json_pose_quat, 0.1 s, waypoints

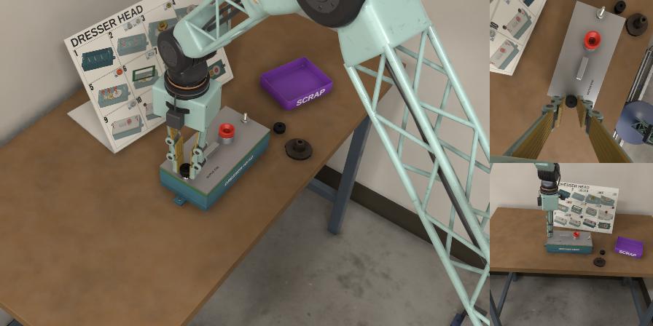R 833 -193 110, 0 -1 -100, -98 -20 0, 28. Camera 202 599 1249, 35 -57 -74, -81 -58 7
{"arm": {"position": [0.833, -0.193, 0.110], "rotation": [0.002, 0.775, -0.632, 0.001], "gripper": 0.028}}

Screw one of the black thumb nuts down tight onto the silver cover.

{"arm": {"position": [0.833, -0.193, 0.109], "rotation": [0.003, 0.601, -0.799, 0.001], "gripper": 0.018}}
